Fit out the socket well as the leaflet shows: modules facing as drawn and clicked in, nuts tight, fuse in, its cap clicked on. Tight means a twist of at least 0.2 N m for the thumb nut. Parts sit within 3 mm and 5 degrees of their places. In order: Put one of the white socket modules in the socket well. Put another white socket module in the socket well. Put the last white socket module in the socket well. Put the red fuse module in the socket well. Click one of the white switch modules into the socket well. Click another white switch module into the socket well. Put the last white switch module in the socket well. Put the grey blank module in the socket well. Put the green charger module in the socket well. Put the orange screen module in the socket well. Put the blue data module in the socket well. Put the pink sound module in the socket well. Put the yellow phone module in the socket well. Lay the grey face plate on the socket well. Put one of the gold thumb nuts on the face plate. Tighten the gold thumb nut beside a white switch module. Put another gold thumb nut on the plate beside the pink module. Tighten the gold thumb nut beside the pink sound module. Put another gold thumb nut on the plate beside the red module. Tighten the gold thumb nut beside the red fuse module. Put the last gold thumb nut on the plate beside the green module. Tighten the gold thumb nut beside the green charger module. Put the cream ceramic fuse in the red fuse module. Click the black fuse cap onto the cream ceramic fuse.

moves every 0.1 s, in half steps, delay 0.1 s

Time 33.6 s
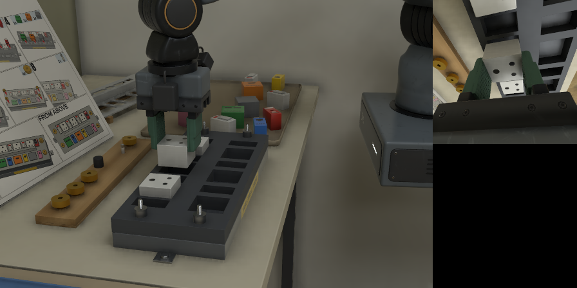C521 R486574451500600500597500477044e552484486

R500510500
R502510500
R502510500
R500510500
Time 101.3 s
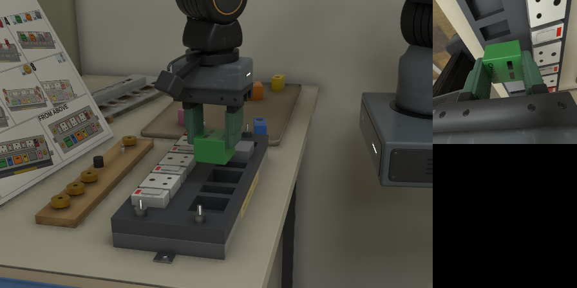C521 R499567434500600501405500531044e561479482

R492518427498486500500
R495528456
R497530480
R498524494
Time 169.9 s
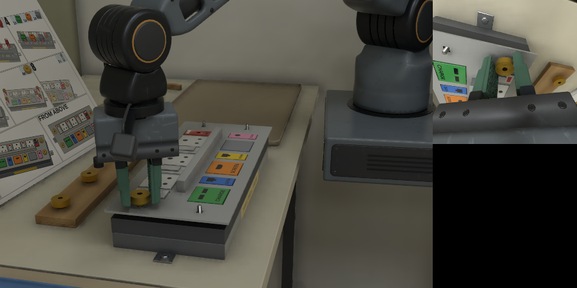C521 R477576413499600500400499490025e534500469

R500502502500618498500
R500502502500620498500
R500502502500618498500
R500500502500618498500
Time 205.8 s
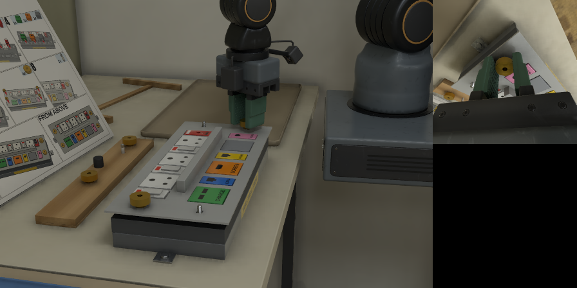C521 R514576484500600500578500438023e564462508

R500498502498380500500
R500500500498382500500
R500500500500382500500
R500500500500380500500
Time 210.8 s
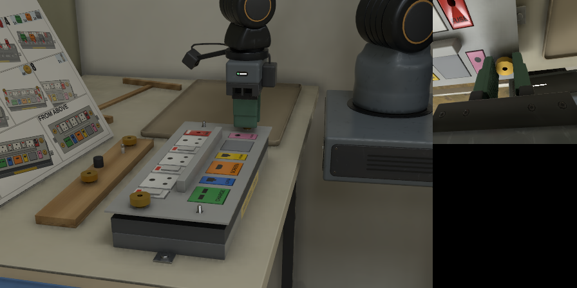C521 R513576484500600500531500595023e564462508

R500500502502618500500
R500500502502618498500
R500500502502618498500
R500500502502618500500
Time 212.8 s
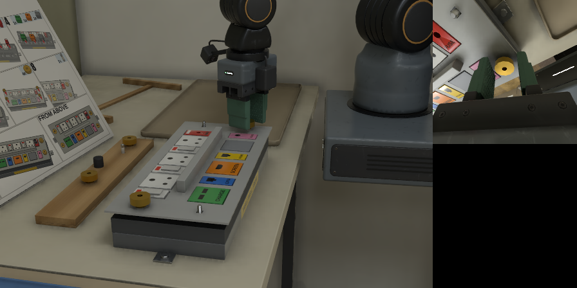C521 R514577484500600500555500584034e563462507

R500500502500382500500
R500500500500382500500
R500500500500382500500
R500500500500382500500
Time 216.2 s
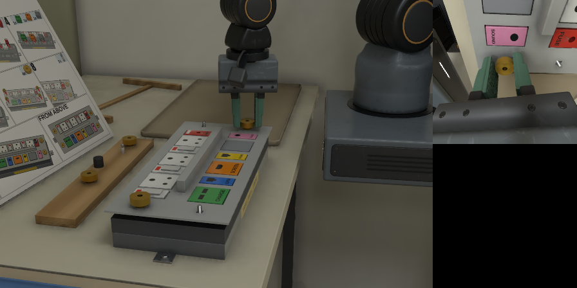C521 R513577484500600500401500511025e564462507

R500502502500620498500
R500502502500618498500
R500502502500618498500
R500502502500618500500
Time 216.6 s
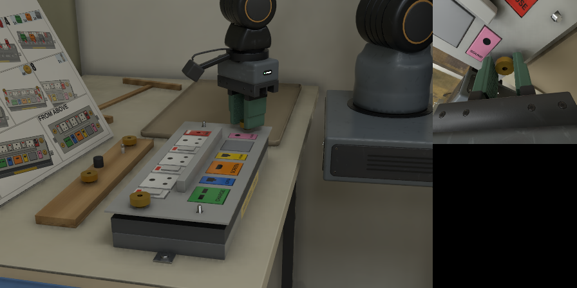C521 R513577484500600500446500584024e563462507

R500502502500620500500
R500502502500620498500
R500502502502620498500
R500502502502618500500
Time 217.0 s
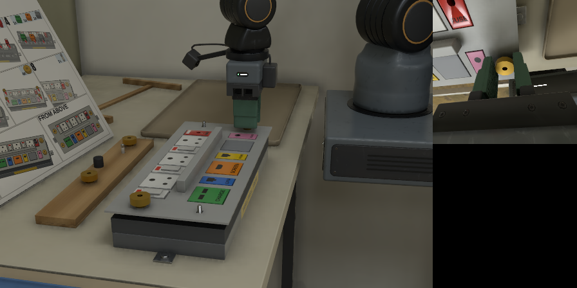C521 R513577484500600500531500595024e563462507

R500502502502618500500
R500502502502620500500
R500502502502618500500
R500502502502618498500
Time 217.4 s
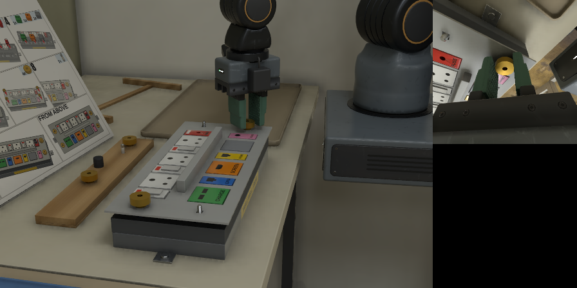C521 R513577484500600500593500536024e563462507

R500502502500618498500
R500502502500618498500
R500502502502612498510
R500502502502580498500
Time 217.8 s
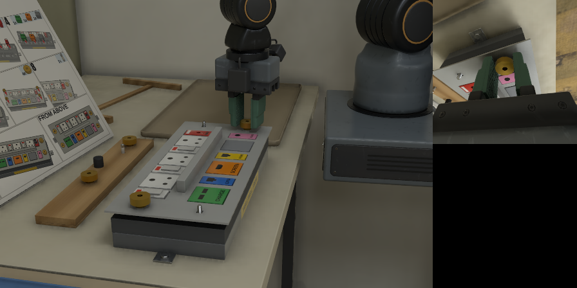C521 R514577484500600500587500451024e563462507

R500502502500534500500
R500502502500470500500
R500500502500416500500
R500500500500392500500
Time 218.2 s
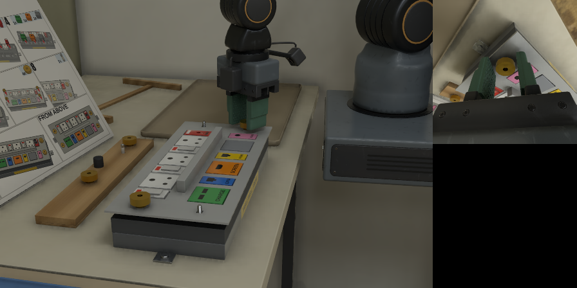C521 R513577485500600500572500431034e563462507

R500500500500388500500
R500500500500388500500
R500500498500388500500
R500500498498390500500
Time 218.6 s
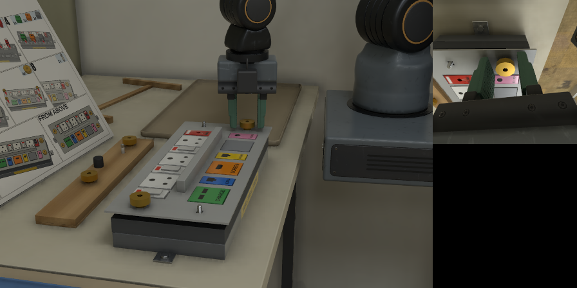C521 R513577485500600500600500506034e563462507

R500500500498388498500
R500500502500388500500
R500500500500388500500
R500500500500390500500
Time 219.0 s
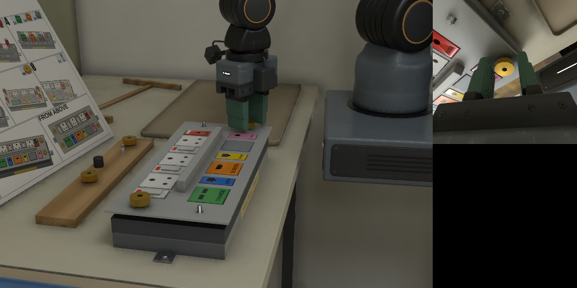C521 R513577485500600500562500578034e563462507

R500500500500390500500
R500500502498388500500
R500500500498388500500
R500500500500388500500
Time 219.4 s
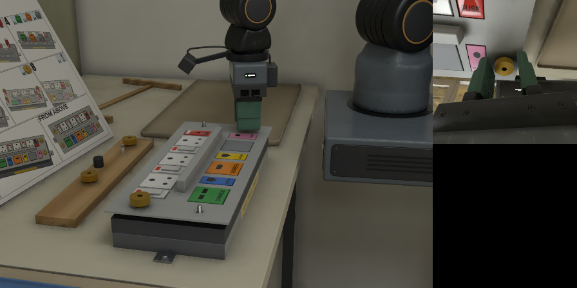C521 R514577485500600500484500599034e563462507

R500500500500394500465
R500500500500424500500
R500500500500460500500
R500498500500484500500
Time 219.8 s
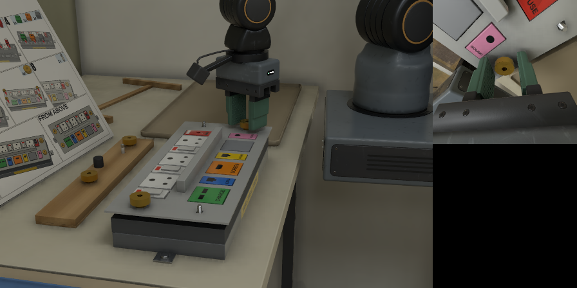C521 R513577485500600500423500563034e563462507

hold
hold
hold
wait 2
R500500502500546500500
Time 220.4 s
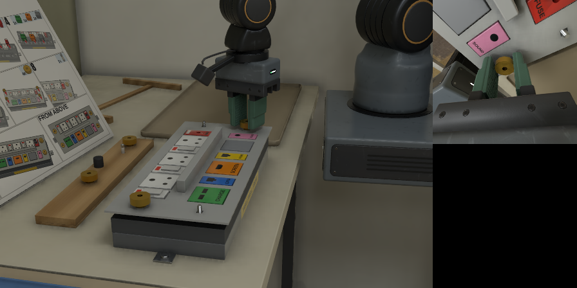C521 R514577484500600500418500558024e563462507

R500500502500594500500
R498500502500610500500
R498500502502612500500
R498500502502614500500
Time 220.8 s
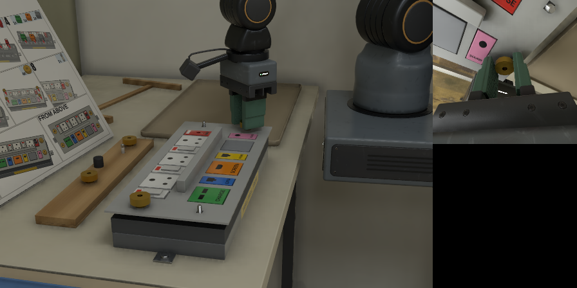C521 R514577484500600500459500591024e563462507

R498500502502610500500
R498500502502592500500
R498500502502574500500
R498500502502568500500
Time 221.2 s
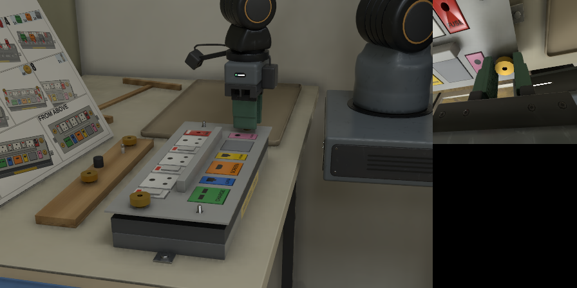C521 R514577484500600499535501594024e563462507

R498500502502566500500
R498500504502566498500
R500500504502564498500
R500500504502566500500
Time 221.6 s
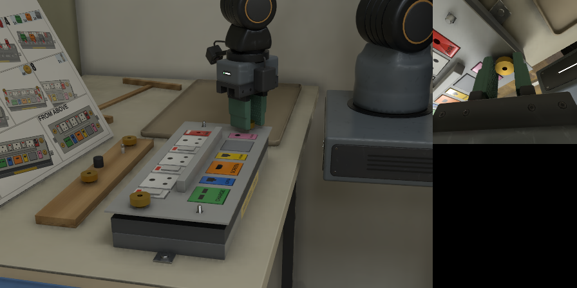C521 R514577484500600499575500566024e563462507

R500500504502566500500
R500500504502566498500
R500500504502564498500
R500500500500484500500
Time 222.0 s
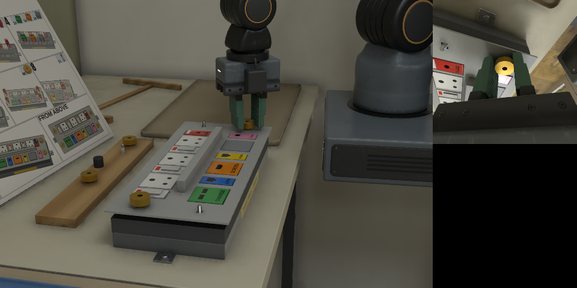C521 R514577484500600499597500524024e563462507

hold
hold
hold
hold
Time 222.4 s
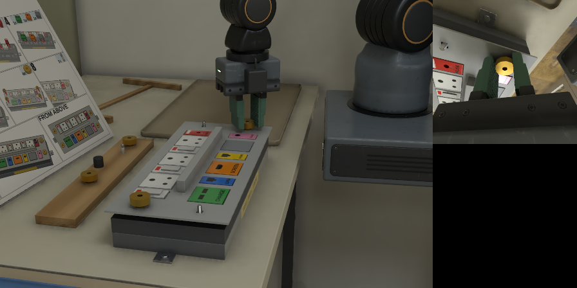C521 R514577484500600500595500531023e563462507

R500500502500506500500
R500500502500512500500
hold
hold
R500500500500504500513
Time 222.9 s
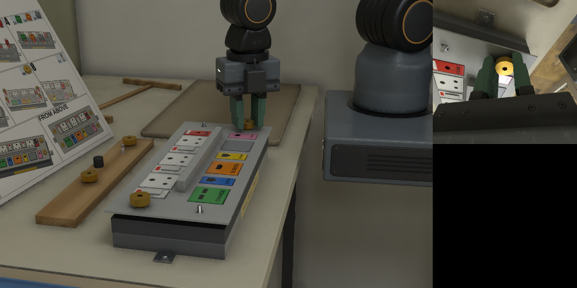C521 R514577484500600499596500527023e563462507

hold
hold
hold
hold
hold
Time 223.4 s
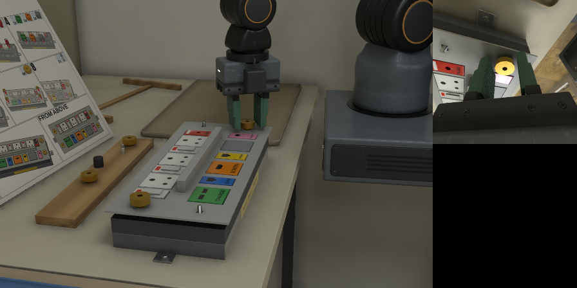C521 R514577484500600499597500526036e563462507

R500496502
R496478502
R484464503500496500500
R451470509500470500500
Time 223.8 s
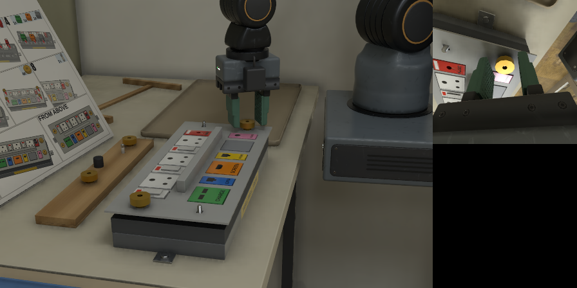C521 R513575484500600499597500525036e565462508

R421486517500440500500
R413498517500416500500
R423500515500400500500
R429500516500392502500
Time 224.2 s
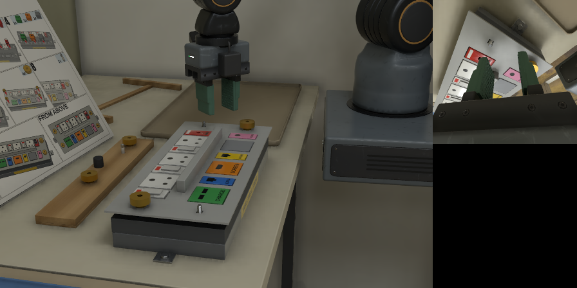C521 R499571487500600499579500561036e558464508

R429500516500390502500
R427500514500390502500
R427500514500390502500
R429500516500390502500
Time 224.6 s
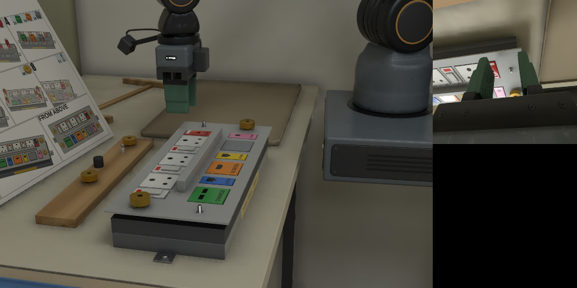C521 R484571490500600500511500599036e548468507

R429502516500390500500
R429512514500392500500
R431526514500400502500
R451538509498432502500
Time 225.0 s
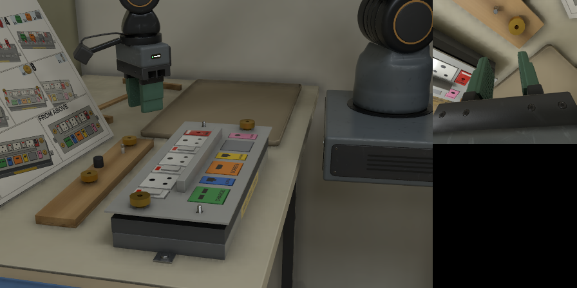C521 R468572493501600500435500576036e537475507

R476544505500466502500
R492540502500488502500
R498528500
R500514500500500500500
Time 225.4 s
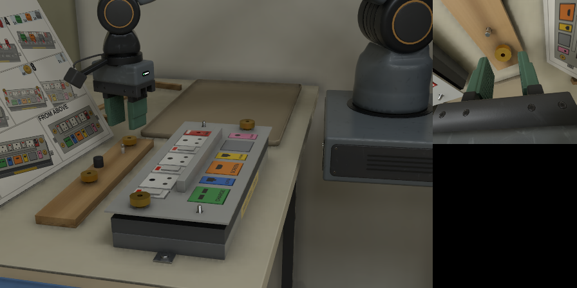C521 R461581495500600500413500550036e529482507

hold
hold
hold
R504510500
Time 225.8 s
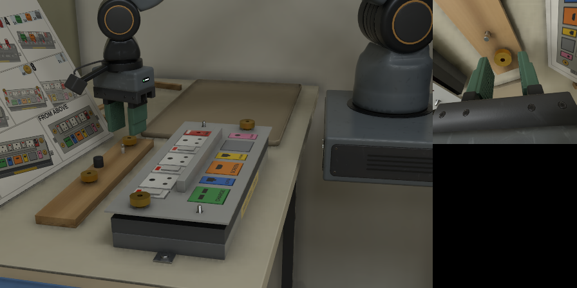C521 R461582495500600500413500550036e528483507

R506522498
R504524498
R500518498
R500510500
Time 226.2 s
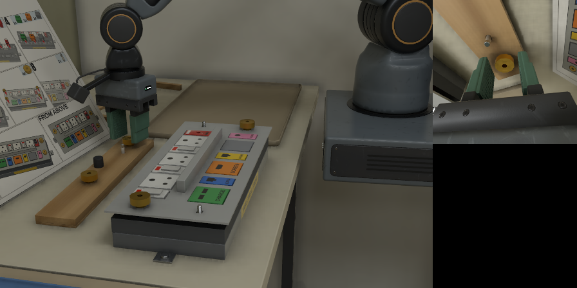C521 R462586494500600500413500550036e527484506

R500504500
hold
R500500500500500500464
hold
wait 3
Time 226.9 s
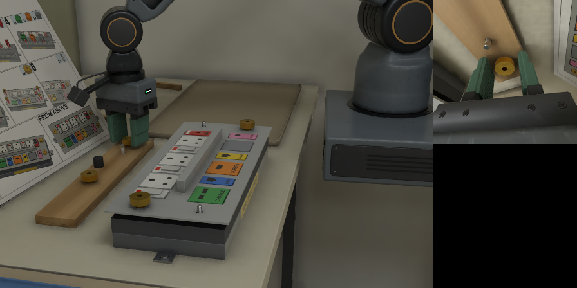C521 R462587494500600500413500550036e527484506

hold
hold
hold
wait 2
R500480500
